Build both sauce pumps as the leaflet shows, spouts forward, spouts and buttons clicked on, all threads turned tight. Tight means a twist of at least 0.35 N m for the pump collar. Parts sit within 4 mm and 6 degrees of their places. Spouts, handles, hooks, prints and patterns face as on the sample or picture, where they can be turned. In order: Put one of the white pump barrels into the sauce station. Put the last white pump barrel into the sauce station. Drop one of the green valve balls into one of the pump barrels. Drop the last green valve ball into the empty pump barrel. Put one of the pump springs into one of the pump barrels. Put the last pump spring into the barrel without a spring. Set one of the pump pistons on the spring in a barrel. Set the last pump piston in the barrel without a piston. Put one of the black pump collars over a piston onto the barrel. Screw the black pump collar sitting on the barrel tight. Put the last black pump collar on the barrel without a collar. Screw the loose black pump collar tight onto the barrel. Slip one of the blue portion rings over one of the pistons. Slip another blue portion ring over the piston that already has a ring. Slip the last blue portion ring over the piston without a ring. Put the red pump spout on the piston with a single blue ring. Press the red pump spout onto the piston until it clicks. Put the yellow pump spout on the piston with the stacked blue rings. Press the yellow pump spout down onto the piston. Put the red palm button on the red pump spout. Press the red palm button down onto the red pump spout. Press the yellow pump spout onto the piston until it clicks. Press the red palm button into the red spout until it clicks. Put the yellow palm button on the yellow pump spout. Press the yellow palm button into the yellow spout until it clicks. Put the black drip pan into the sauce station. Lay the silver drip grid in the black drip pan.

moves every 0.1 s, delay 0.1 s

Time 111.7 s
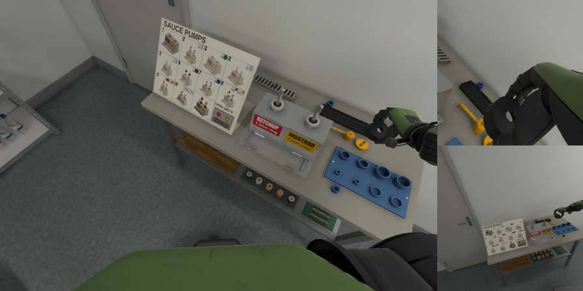C560 R627636344508596526523473593056t515511625i524582625m506582625r490542559e626551254

R499500501 B481501484
R498500502 B489501491
hold
Rt501505500i499497500m501498500
Rt501504500r500499501
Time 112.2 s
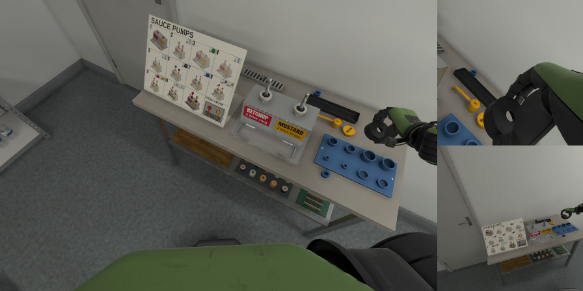C560 R627636344509596526523473593056t516511624i524582625m506582625r490542559e627551251

Ri499498500m500499500r500499502
Rt500504500i500498500
R500499499r500500502
Rt499505500i500497500m500498499
Rt500507500
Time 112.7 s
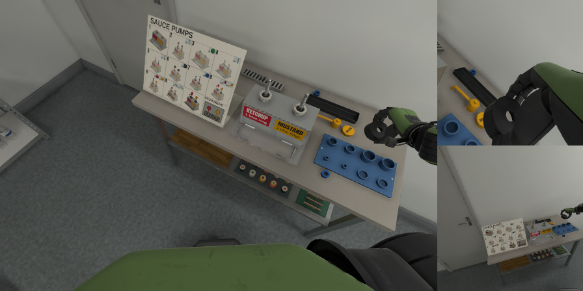C560 R627636344509596525523473594057t516510624i524582626m506583625r490541561e627551251

Rt500507500r500500499
Ri500496500r500500498
R498499499t500507500m500497500 B500500500
R492498499503502498500t500508500m500496500r500501498
R484496499506503495500
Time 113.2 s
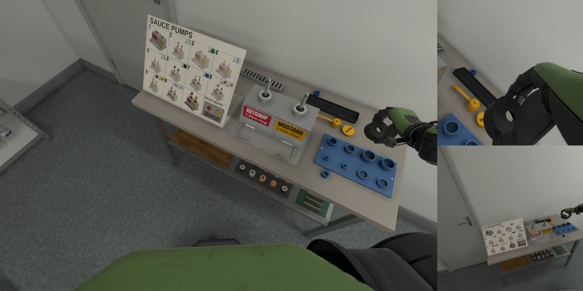C560 R626636344509596526523473593056t516511625i524582626m506583625r490541560e627551251

R477494500508505493500t500507499
R471492505508507492500m500497499
R464491512506508492500
R460488519502507494500t500505500i499497500m500498500
R458484525498506496500r500499501
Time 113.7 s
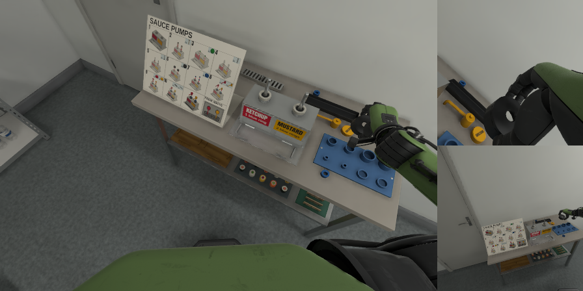C560 R612632347525590535530458586056t516511624i524582626m506582625r490542558e619583239

R459480529494505498500t501504500i499498500m501499500
R461475531491504500500r500499502
R464472532489502503500t501506500i500497499m500498499
R467469532488500505500t500508499i500496499m500497499
R470467532488498506500t500509499r500501498
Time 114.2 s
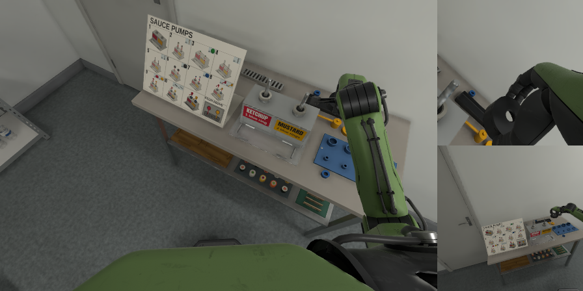C560 R589618364525595517536474589056t516511624i524582625m506582625r490541560e584616272

R472467530488497506500t500508500
R473469526489496507500t500506500
R478480520491496506500t500505500i499497500m500498500
R485494513494497504500t500505500r500499501
R492502506
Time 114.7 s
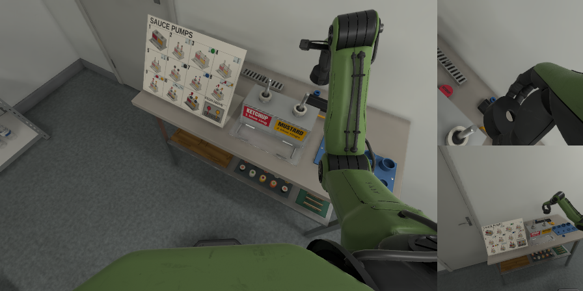C560 R576606376514599500532495595057t516511624i523582625m507583625r490542559e568606297

Rt500506500
R500500500500500500500t500507500i500496500m500497500
Rt500508500
Rr500501499
R499507500
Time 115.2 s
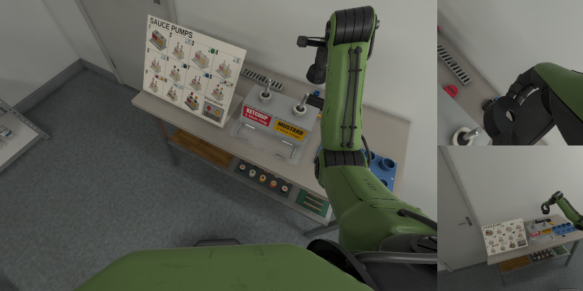C560 R575606376514599500531496595056t516511625i524582625m506583625r490541559e567606297

R499517499500499500500
R499526499
R499532500500499500500
R499534500500499500500
R499532500500499500500
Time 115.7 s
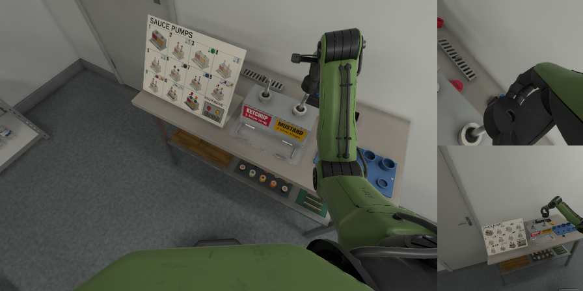C560 R575621376514599500530496595056t516511625i524582625m506583625r490542558e567612291

R499526500500499500500
R499519500500499500500
R500517500
R500520500500499500500
R500527500500498500500
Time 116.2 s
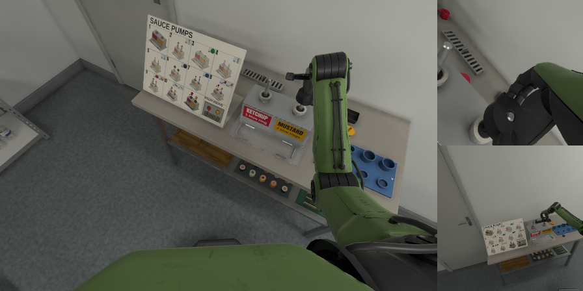C560 R575633376513599500528497596056t516511625i524582625m506583625r490542558e566616286

R500531500
R500528500501498500500
R500520500
R500511499500499500500
R500504500
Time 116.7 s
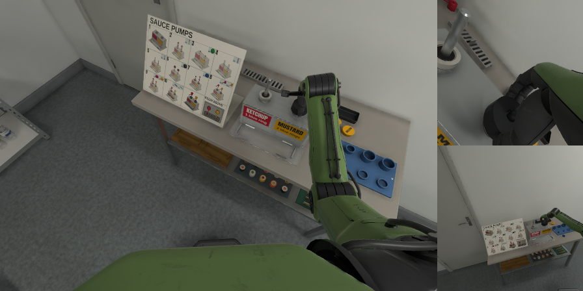C560 R575645376513599501525496597056t516511625i524582625m506583625r490542558e565619282

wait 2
Rt501506499m500497499
Rt500503500i500499500m500499500
Rt500499500i500501500m500501500
Rt500498500i500502500m500502500
Rt500498500i500503500m500503500
Rt500497500i500504500m500504500
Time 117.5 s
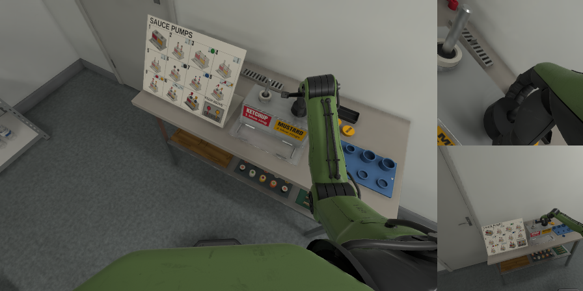C560 R575646376514599501525496597059t515509625i524583625m506584625r490542558e565619282

Rt500493500i500508500m500507500r500499503
Rt500494500r500499505
Rr500499505
Rr500499504
Rr500499503
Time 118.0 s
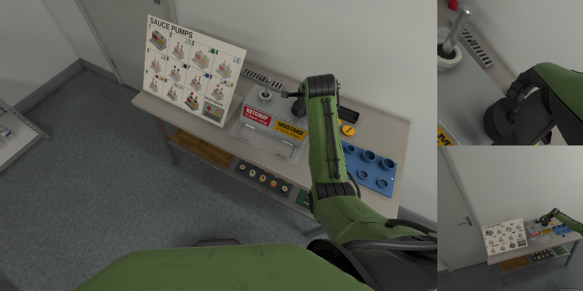C560 R575646376514599501525496597074t515503625i524591625m506591625r490541563e565619282

R501500499500504503500
R502500499500510506500
R503499499501514509500
R504499498501516509500
R504500498501517510500
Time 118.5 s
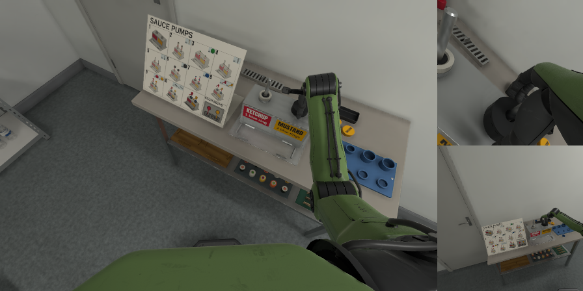C560 R575645376504600500541498591074t515502625i524591625m506591625r490540566e566618282

R504500498502519510500
R507500495503517509500
R511500492505514505500
R517500495506510502500
R520498502506505499500
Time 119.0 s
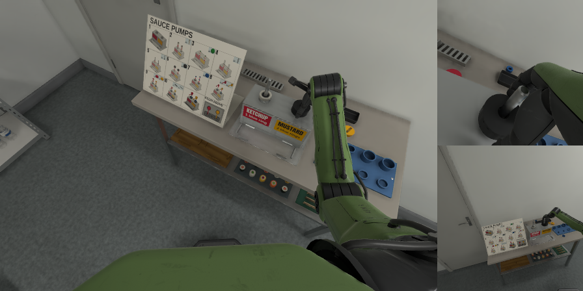C560 R579646374490599508566501575074t515502625i524591625m506591625r490540566e571618279

R507500507503501500500
R486501510501499503500
R477501515500499505500
R479501520500499505500
R482498511497499504500t503503500
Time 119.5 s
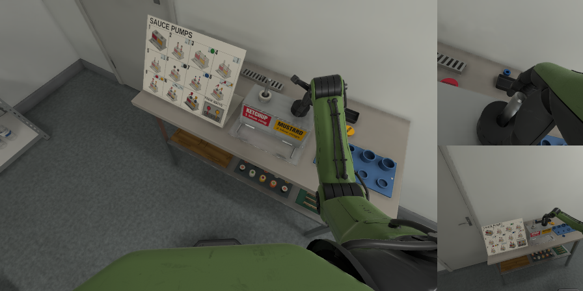C560 R577646380486598512567501574077t513500624i524591625m506591625r490540566e567617285

R483495494492499503500t502504500
R495496481493502501500t500501500
R511500475497505499500
R516503470499507498500
R513502467500508499500
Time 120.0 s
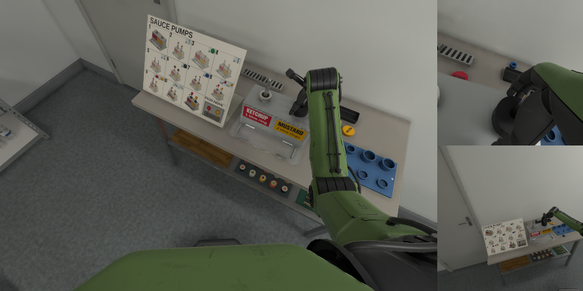C560 R574645374483599504569508572075t516503624i524592625m507594625r490540566e567617283

R515502481503503497500i499494501m500498500
R521503503507495493500i499492501
R519502519506493493500i500497500
R510501525502495497500i500499500
R495499522501497501500i500501500
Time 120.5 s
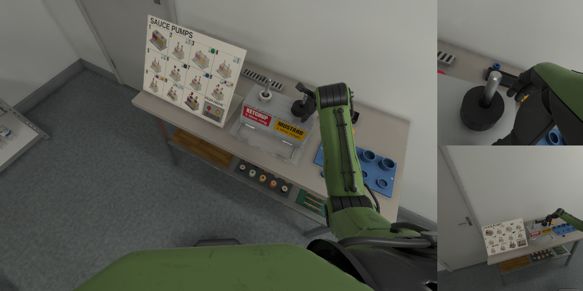C560 R584646371491599512570498572073t515502625i524590625m506591625r490540566e573619276

R481500514500498504500
R476500513500499505500
R480501519500499505500
R482499512497500504500t503503500
R482495495492500503500
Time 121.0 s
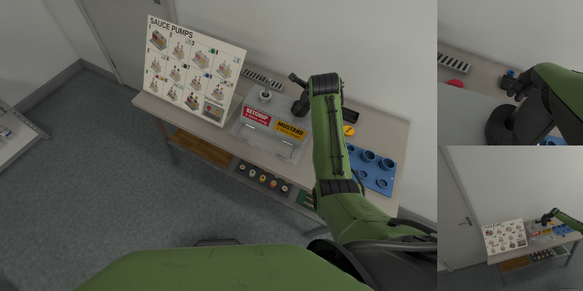C560 R575646381484598511567503575075t514501624i524591625m506591625r490540566e565616286

R494496481493502501500t501501500
R511499475497505499500
R517502470499507498500t499499500
R513503466500508499500
R515503480503503497500
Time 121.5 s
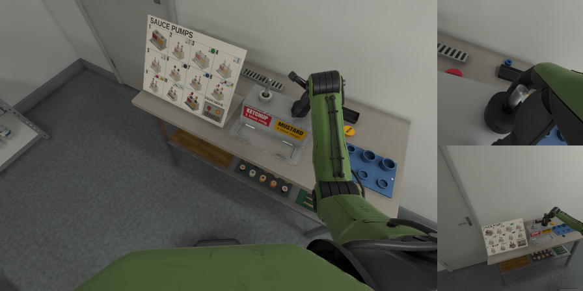C560 R576645371484599505571508570077t516503624i524596625m507593625r490540566e568618281

R521503503507495492500i499492501
R519501520507492493500i500497500
R510500525503495497500i500499500
R496500521500498501500i500501500
R481500513500498504500
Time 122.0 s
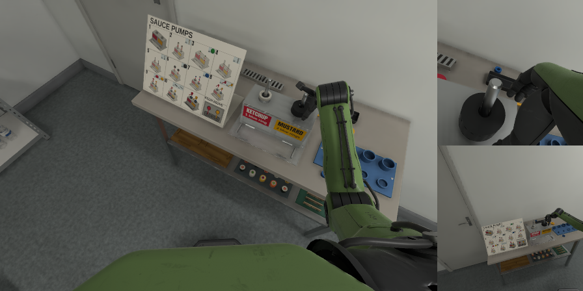C560 R584646374492599512568497573073t515502624i523590625m506591625r490540566e573618277

R476500513500499505500
R480500519500500505500t504503501
R482498512497500504500t504503501
R482496495492499503500t503504501
R494497481493502501500t501501500
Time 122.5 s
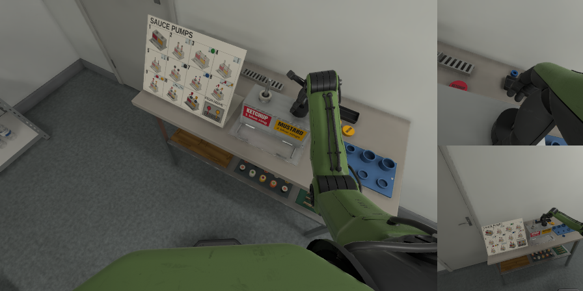C560 R573646380483598508567506574074t516502625i523591625m506591625r490540566e564616286

R511499475497505499500t499500500
R517502470499507498500
R513502467500508499500t499499500
R514503481503503497500
R521503503507495492500i500493501
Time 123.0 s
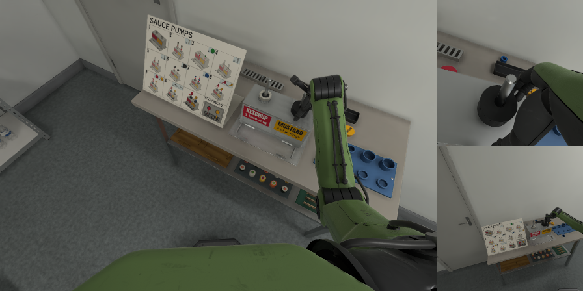C560 R577646367485599506574507567075t515502625i524595625m506591625r490540566e571620275

R519501519506492493500i500498500
R511500525503495497500
R496500522501498501500i500501500
R480501514500498504500
R475500513500499505500t502501500
